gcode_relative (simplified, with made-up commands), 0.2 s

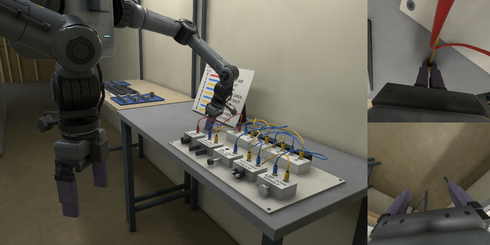R 261 -384 157, 0 0 -100, 0 100 0, 94. L 373 512 18, -31 13 -94, -40 -92 0, 11. Base. Camera 549 -805 456, -21 93 -30, 97 23 1

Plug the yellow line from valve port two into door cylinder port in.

T2 G91 G1 X5.6 Y2.0 Z34.0 A-1.8 B-4.3 C-0.5 S0.0
